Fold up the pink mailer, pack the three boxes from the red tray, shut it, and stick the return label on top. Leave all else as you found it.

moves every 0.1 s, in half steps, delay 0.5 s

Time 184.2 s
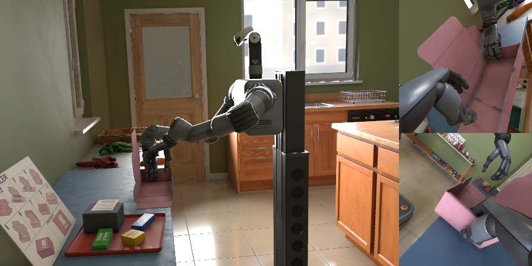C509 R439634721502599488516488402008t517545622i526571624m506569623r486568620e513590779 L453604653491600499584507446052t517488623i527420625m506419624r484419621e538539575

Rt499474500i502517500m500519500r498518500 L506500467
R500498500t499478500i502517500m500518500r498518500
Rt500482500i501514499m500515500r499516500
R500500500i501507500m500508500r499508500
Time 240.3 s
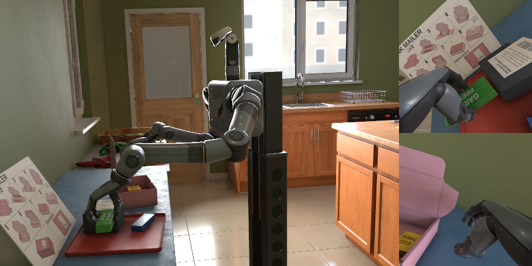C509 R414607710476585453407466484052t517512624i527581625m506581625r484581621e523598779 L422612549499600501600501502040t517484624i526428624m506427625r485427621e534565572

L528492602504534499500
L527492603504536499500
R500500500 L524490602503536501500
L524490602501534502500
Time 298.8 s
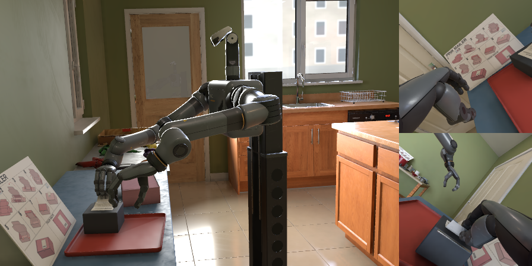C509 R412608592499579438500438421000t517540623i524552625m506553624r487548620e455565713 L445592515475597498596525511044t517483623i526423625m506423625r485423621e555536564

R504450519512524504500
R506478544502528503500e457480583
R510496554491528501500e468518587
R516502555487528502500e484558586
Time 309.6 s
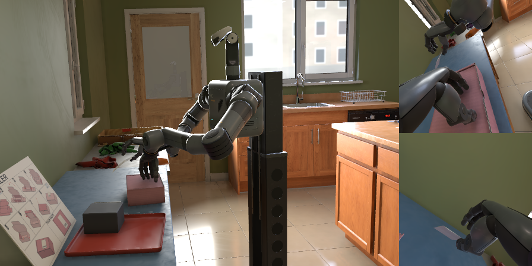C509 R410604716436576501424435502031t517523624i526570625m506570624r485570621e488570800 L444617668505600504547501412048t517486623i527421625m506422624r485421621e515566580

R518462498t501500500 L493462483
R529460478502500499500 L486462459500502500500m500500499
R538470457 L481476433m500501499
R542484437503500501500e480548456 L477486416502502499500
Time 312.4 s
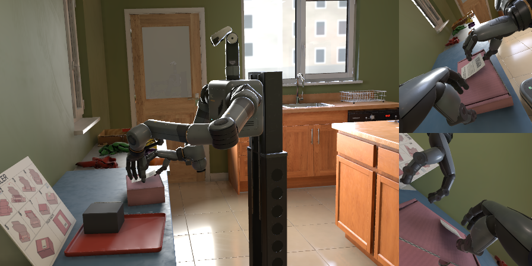C509 R444612674435575505424435497031t516522624i526570625m506570624r485570621e491600762 L436609638506600503545500411049t517486623i527421625m506421625r485421621e520556573

L492502542
L484504583
L479504601
Rt499500500 L479506597
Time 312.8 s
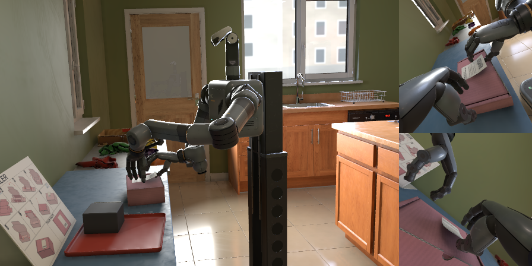C509 R444613674435575505424435497032t517522624i526570625m506570624r485570621e491600762 L436609638506600503545500411049t517486623i527421625m506421625r485421621e520556573

L486518575
L492532549
L497540521
L499542506
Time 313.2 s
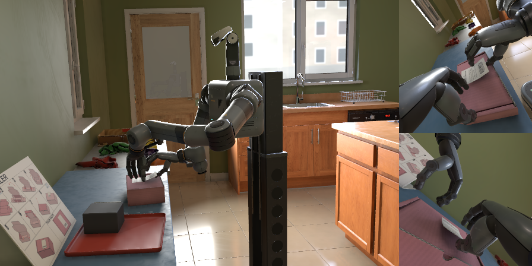C509 R444613673435575505424435497032t517521624i526570625m506570624r485570621e491600762 L434609649507600503545500411049t517486623i527421625m506421625r485421621e512560578

L501528502
hold
Lm500497502
Lm500496502
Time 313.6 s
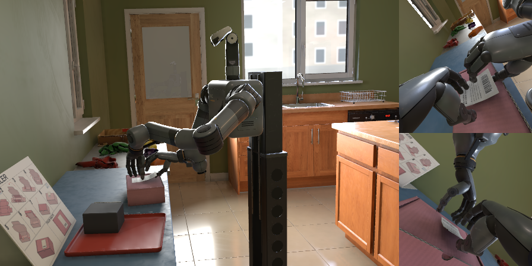C509 R444613674435576505424435497032t516521624i526570625m506570624r485570621e491600762 L431614664507600503545499411049t517486623i527421625m506421625r485421621e506564585

R502500499 Lt500499500
R506500501 Lm500495502
R511500502 Lm500495503
R514500503t500501500 Lm500494503
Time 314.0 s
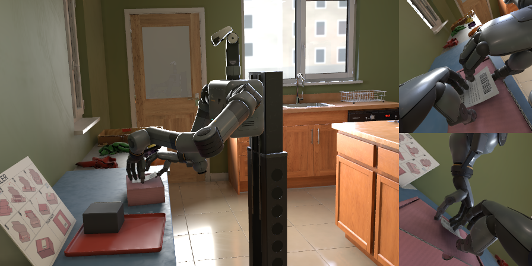C509 R444613674434575505424435497031t517522624i526570625m506570624r485570621e491600762 L430617665505600504545501411047t517486623i526421625m506424623r485421621e507565585

R515500504e499500503 Lt500499501
R518498505e502500503 Lm500493503
R522496504t500501500e522506504 Lt500501500m500493504
R525496505e539512505 Lt500501500m500492504
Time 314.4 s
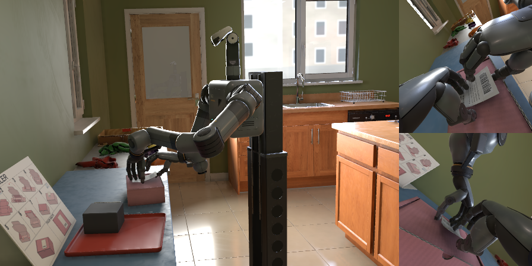C509 R445613674434575505424435497031t516522624i526570625m506570624r485570621e491600762 L430617665505600504545501411047t517486623i526421625m506423623r485421621e507565585

R517498503e528508502
Re510502500 Lm500491504
Lm500491503
hold
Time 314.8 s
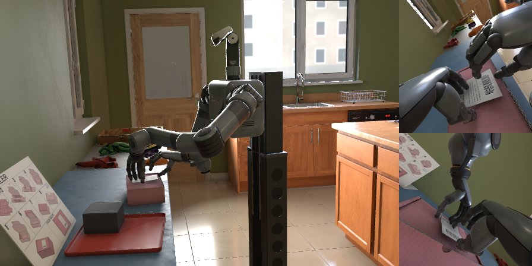C509 R450613675434575505424435497030t517523624i526570625m506570624r485570621e494600763 L430617665504600504545501411047t517485624i526421625m506423623r485421621e507565585

Lm500490503
hold
Lm500489503
R496502501
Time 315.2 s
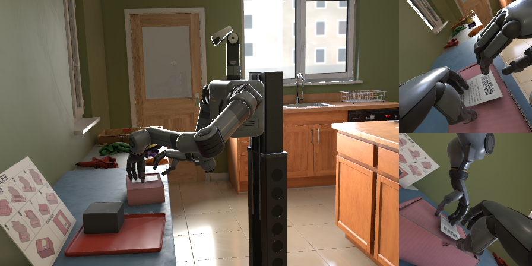C509 R453612675434575505424435497030t517523624i526570625m506570624r485570621e497601763 L431617664504600504545502411048t517486624i526421625m506423624r485421621e507565585

hold
Lm500488503
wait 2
R479486536 L501498497m500487503
R459472574499502498500 L507482500
R445470590496502498500 L537480511m500491501
R440478587496502501500e487450584 L567488517m500505498e531494474
R435484578497504502500e483446577 L556514510m500510498e526502482
R429488573498504501500e486444568 L522530500m500509498
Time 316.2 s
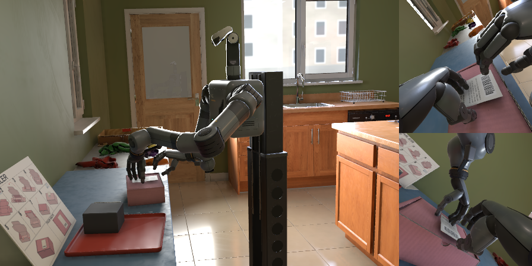C509 R452612676435575505424435497030t517523624i526570625m506570624r485570621e497600766 L431617664504600504545502411048t517486624i526421625m506422625r485421621e507565585

R424494573497504499500e491440564 L501526497m500505499
R423494575 L497508499
R424494576497502499500 L499490498
R431492569497502499500 L505474497
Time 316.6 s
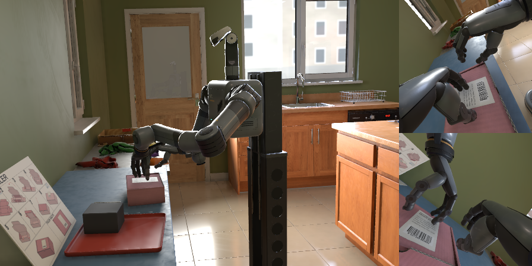C509 R440606695435576504424435500030t517523624i526570625m506570624r485570621e494590784 L440614666506600503545500411052t517486624i526421625m506414626r485421621e512564581

R459494543 L532476505
R487498513498502501500 L561494512
R501500502 L550518509
L519532504
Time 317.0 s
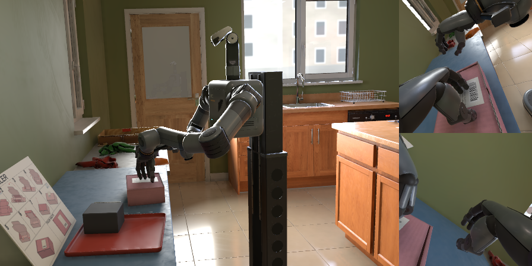C509 R424605711436576504424436502030t517523624i526570625m506570624r485570621e493577797 L441617667506600503545500410049t517486624i526421625m506421624r485421621e512565581

L501526502
hold
Lt500498500
hold
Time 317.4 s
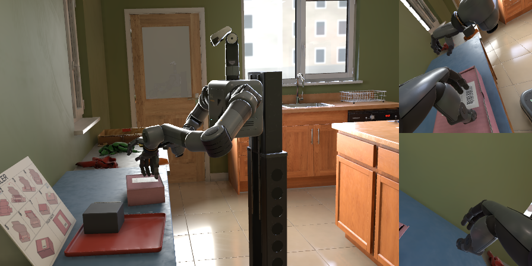C509 R416604718436577503423436504030t517523624i526570625m506570624r485570621e493572801 L449614668506600503545500411049t517486624i526421625m506421625r485421621e517565578

hold
Lt500497499
hold
R500500500 Lt499496500m500499501
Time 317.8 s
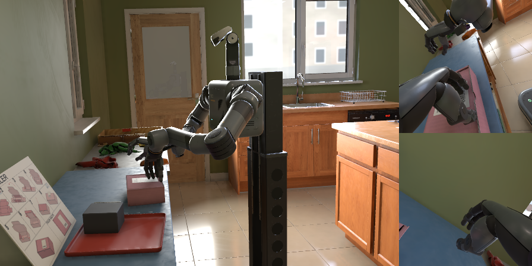C509 R416604718436577503424436504030t517523624i526570625m506570624r485570621e493572801 L450617668506600503545500411050t517487624i526421625m506422624r485421621e517566579

hold
Lm500498501
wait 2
L499510498
L499512498
Lt499497500
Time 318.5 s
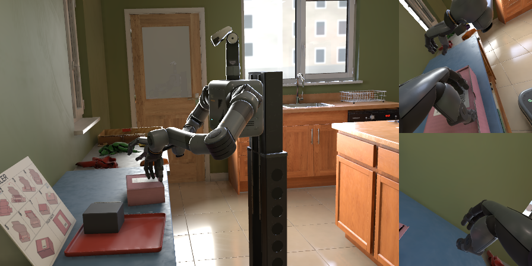C509 R417604718436577503424436504030t517523624i526570625m506570624r485570621e493572801 L450617668506600503545500411048t517486624i526421625m506421624r485421621e517566579

L499510498m500498501
L499494498t499496499
L496478501
L477476513t500500499
L463492520t501503500m500501499
L471516515
R500502500 L489532505
L500526500t500501501
L503510498
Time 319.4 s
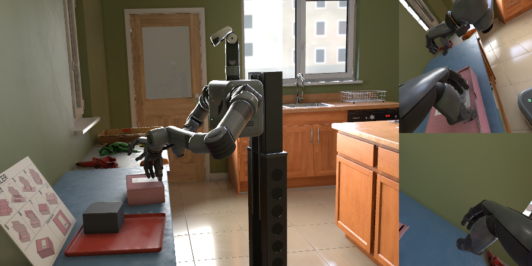C509 R416604718436577503423436504030t517523624i526570625m506570624r485570621e493572801 L449615668506600503545500411046t516482623i526421625m506420625r485421621e515565579

L502492496
L496476491m500499502
L469476461m500500501
L449494436
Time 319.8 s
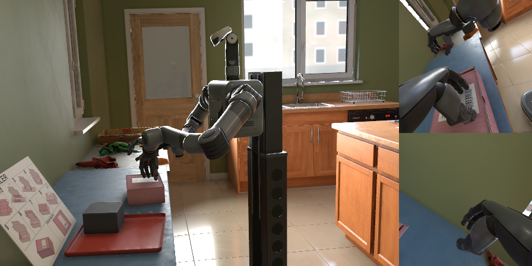C509 R417604718436577503424436505030t517523624i526570625m506570624r485570621e493572801 L444617671506600503545500410047t517485623i526421625m506422623r485421621e512567582

L459516451
L484532480
L499526498
hold
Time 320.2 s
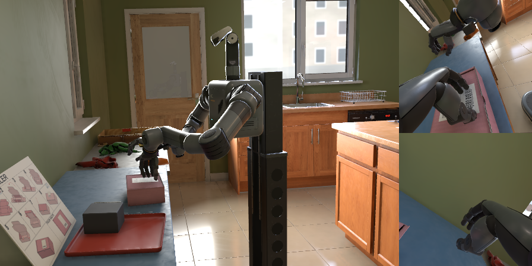C509 R417604718436577503423436504030t517523624i526570625m506570624r485570621e493572801 L443615670506600503545500411049t517486624i526421625m506420625r485421621e512565581

hold
hold
L502492496m500497502
L504468492498498497500
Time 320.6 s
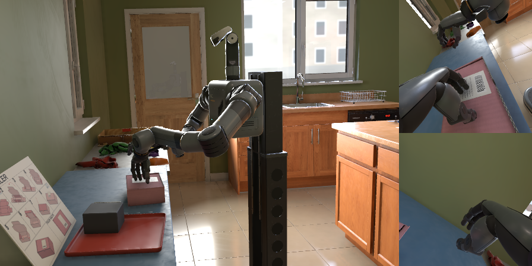C509 R417604718436577503424436504030t517523624i526570625m506570624r485570621e493572801 L436617662506600504544501410048t517486624i526421625m506422624r485421621e512564581

L507438471499492498500
L512424443498484501500m500501500
L517426423499480503500m500501499
L519436414501478502500e565448453
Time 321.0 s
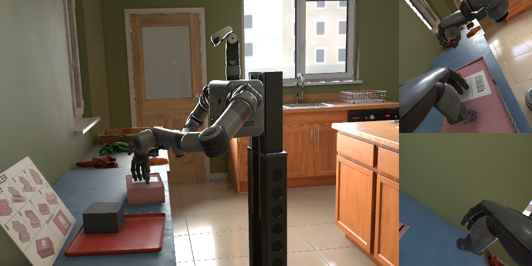C509 R417604718436577503424436504030t517523624i526570625m506570624r485570621e493572801 L436617662505600504545501410048t517486624i526421625m506422624r485421621e512564581

L520454404501476502500e573446458
L519472397499474503500
L521478396499472503500
L523480395499472503500
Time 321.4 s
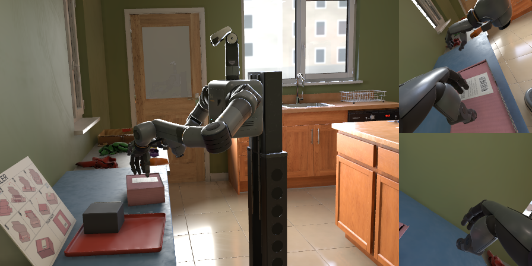C509 R417604718436577503424436504030t517523624i526570625m506570624r485570621e493572801 L439602651504600503554501416049t517486624i526421625m506420625r485421621e519556573

L523482395499472503500
L518482403499474503500
L510488440499484503500
L503496479
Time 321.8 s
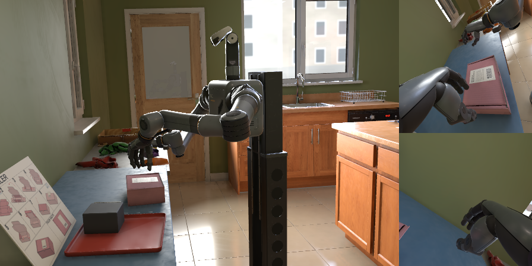C509 R417604718436577503423436504030t517523624i526570625m506570624r485570621e493572801 L442595632501600504567502426049t517486624i526421625m506421624r485421621e537545565

hold
hold
hold
hold
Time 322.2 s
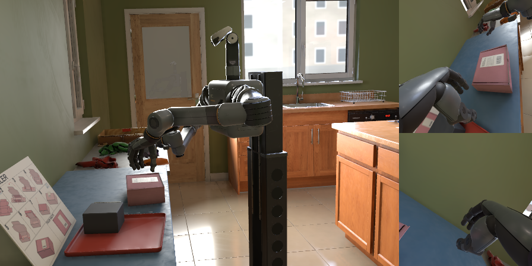C509 R417604718436577503424436504030t517523624i526570625m506570624r485570621e493572801 L446591611498600504580505440049t517486624i526421625m506421624r485421621e550534564

hold
hold
hold
hold
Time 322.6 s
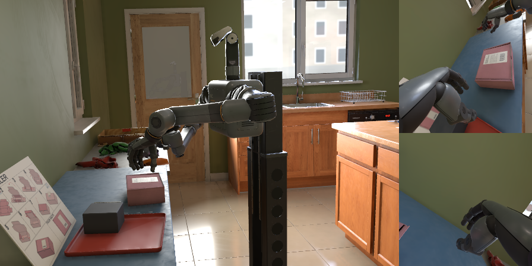C509 R417604718436577503423436504030t517523624i526570625m506570624r485570621e493572801 L446591610497600504581505441049t517486624i526421625m506421624r485421621e550534564

hold
hold
hold
hold
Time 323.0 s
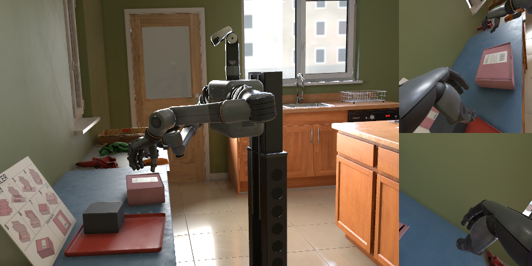C509 R417604718436577503424436504030t517523624i526570625m506570624r485570621e493572801 L446591610497600504580505441049t517486624i526421625m506421624r485421621e550534564

hold
hold
hold
hold
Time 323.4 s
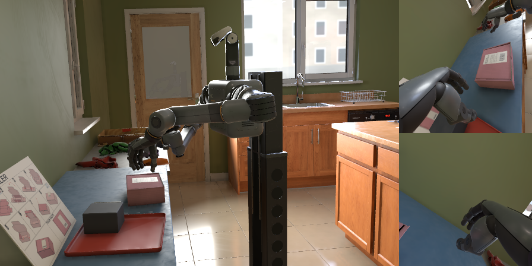C509 R417604718436577503424436504030t517523624i526570625m506570624r485570621e493572801 L446591610497600504580505441049t517486624i526421625m506421624r485421621e550534564

done
